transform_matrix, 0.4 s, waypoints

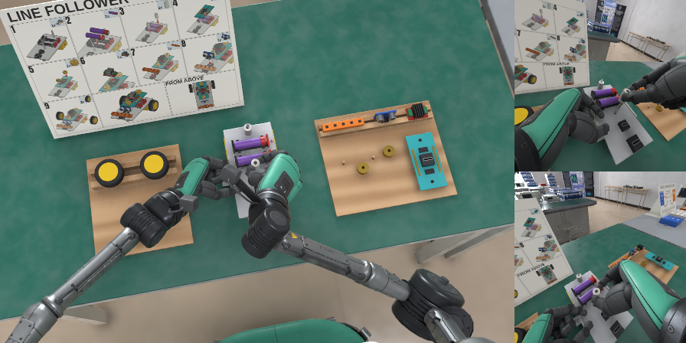R 498 -1 142, 48 32 -82, 55 -83 -1, 4, tips 16 33 124, 16 58 125, 7 45 63, -10 42 56, -22 42 51. L 492 47 76, -9 -75 -66, -99 13 0, 4, tips 16 -33 124, 16 -60 125, 6 -44 74, -10 -40 66, -21 -39 59. Base. Camera 171 58 1136, 30 -5 -95, -18 -98 0
right matrix: 0.683 0.551 0.480 0.498 0.445 -0.835 0.324 -0.001 0.579 -0.007 -0.815 0.142; gripper: 0.004; thumb: 0.016 0.033 0.124; index: 0.016 0.058 0.125; middle: 0.007 0.045 0.063; ring: -0.010 0.042 0.056; little: -0.022 0.042 0.051
left matrix: -0.084 -0.992 -0.094 0.492 -0.653 0.126 -0.747 0.047 0.752 -0.001 -0.659 0.076; gripper: 0.004; thumb: 0.016 -0.033 0.124; index: 0.016 -0.060 0.125; middle: 0.006 -0.044 0.074; ring: -0.010 -0.040 0.066; little: -0.021 -0.039 0.059
base: 0.000 0.000 0.000

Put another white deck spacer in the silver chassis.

right matrix: 0.683 0.553 0.478 0.499 0.445 -0.833 0.327 0.000 0.579 -0.011 -0.815 0.137; gripper: 0.000; thumb: 0.016 0.043 0.120; index: 0.018 0.048 0.121; little: -0.021 0.042 0.050
left matrix: -0.081 -0.992 -0.096 0.492 -0.661 0.125 -0.739 0.048 0.746 0.003 -0.666 0.068; thumb: 0.008 -0.033 0.124; index: 0.015 -0.061 0.126; ring: -0.010 -0.040 0.067
